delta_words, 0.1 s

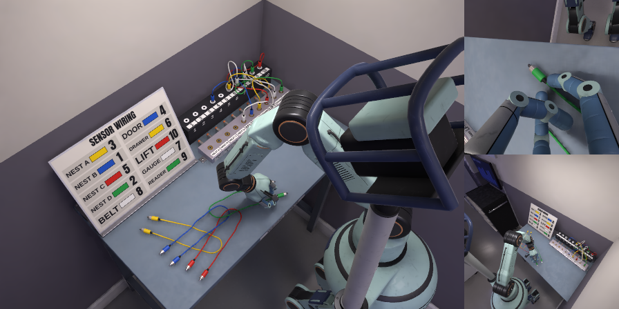R 151 1208 728, 61 76 21, -72 65 -26, 26, tips 0 28 102, 15 8 147, -15 9 146. Base. Camera 1240, 0 80 60, 100 0 0

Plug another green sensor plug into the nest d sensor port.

R right 6 down 8 away 2 tipaway 0t500500500i500500500m500500500
